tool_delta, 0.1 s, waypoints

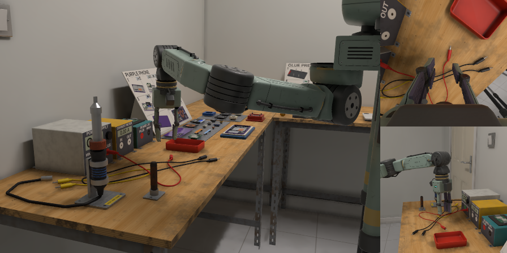R -76 270 1129, -2 100 7, 98 1 20, 40. Base. Camera 1121, 0 21 98, 100 0 0

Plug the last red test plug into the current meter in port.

R501516526498500515500 B500500500
